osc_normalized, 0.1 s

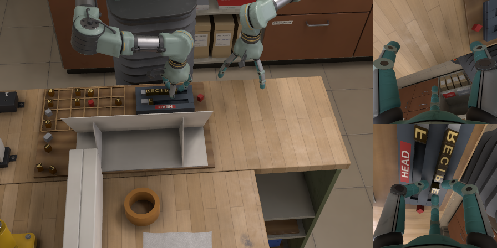R 402 29 897, -11 -5 -99, -92 37 9, 31, tips 0 -23 146, 20 12 146, -20 12 146. L 443 261 990, 0 0 -100, 0 -100 0, 142, tips 0 82 147, 71 -41 147, -71 -41 147. Base. Camera 1572 -191 2214, -60 14 -78, 19 98 2

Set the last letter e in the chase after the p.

[-0.003, -0.004, 0.003, 0.006, -0.048, -0.096, 0.49, 0.000, 0.000, 0.000, -0.016, -0.004, -0.001, 0.000, 0.000, 0.000, 0.000, -0.002, 0.001, 0.000, 0.000, 0.000, -1.00, 0.000, 0.000, 0.000, 0.000, 0.000, 0.000, 0.000, 0.000, 0.000, 0.000, 0.000, 0.000]
